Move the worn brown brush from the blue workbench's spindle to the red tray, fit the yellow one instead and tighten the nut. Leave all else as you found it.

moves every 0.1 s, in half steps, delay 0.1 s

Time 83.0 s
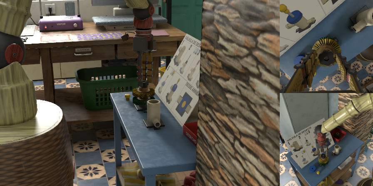C519 R504615627500600500478500402050e452483559

R500496498500386502500
R500496496500386500500
R500496496500388500500
R498496498500388500500
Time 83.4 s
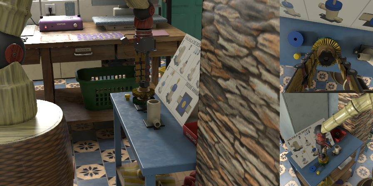C519 R504615626500600499558500418050e453483560

R498496498502386500500
R498496498502386500500
R498496498500388500500
R498496498500388500500
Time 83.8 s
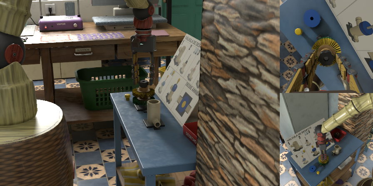C519 R504615627500600500599500488050e452482559

R498496498500386500500
R498496496500386500500
R498496496500388500500
R500496498500388502500
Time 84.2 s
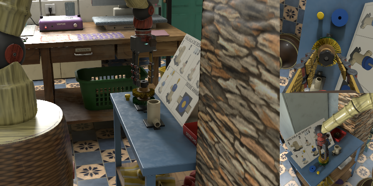C519 R504615626500600500576500565050e452482559

R500496498500386502500
R498496498500386500500
R498496498502388500500
R498496498502388500482
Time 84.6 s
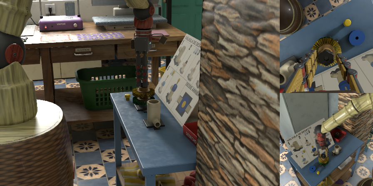C519 R504615627500600500503500600050e453482560

R498496496500392500500
R498496496500404500500
R498496498500442500500
hold
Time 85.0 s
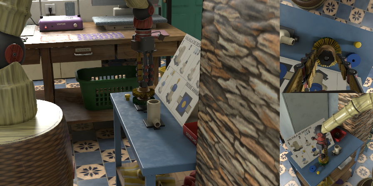C519 R504615627500600500442500581048e453482560

R498496498500498500500
R498496498500500500486
hold
hold
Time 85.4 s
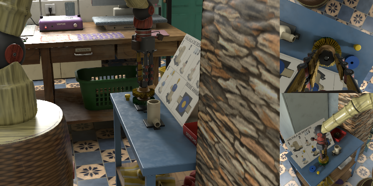C519 R504615627500600500441500581040e453482560

hold
R498496498502506500500
R498496498502540500500
R498496498500578500500
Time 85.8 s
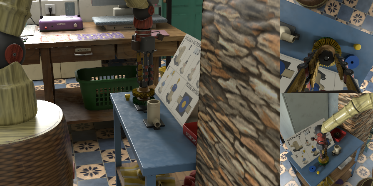C519 R504615627500600500451500587040e452482559

R498496498500602500500
R498496498500610500500
R498496498500612500500
R498496498500612500500
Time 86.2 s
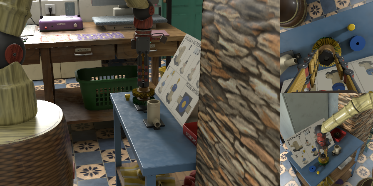C519 R504615627500600500526500597040e453482560

R498496498500614498500
R498496498500614498500
R498496498500614500500
R498496498500612500500
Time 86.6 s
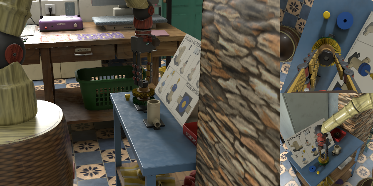C519 R504615627500600500589500545040e453482560

R498496498500612500500
R498496498500614500500
R498496498500614500500
R498496498500614498500
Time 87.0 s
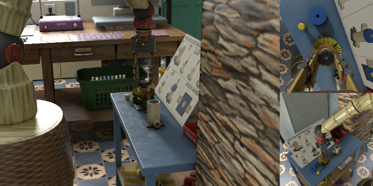C519 R504615626500600500594500465040e453482560

R498496498500614498500
R498496498500612498500
R498496498498612498500
R498496498498614498500
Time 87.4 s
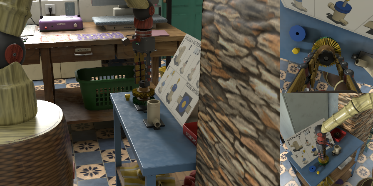C519 R504616626500600500537500407040e453482560

R498496498498614498500
R498496498498614498500
R498496498498612498500
R498496498498612500500
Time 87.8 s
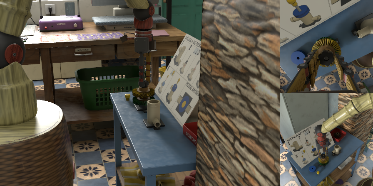C519 R504616626500600501456501410040e453482559

R498496498498614500500
R498496498498614500500
R498496498498612500500
R498496498498612500500
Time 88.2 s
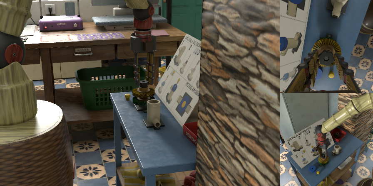C519 R504616627500600500404500471040e453482559

R498496498500608500500
R498496498500596500510
R498496498500560500500
hold
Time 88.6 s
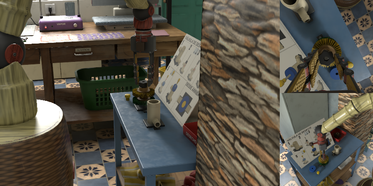C519 R504616627500600500407500536040e453482560

hold
hold
hold
R500496496
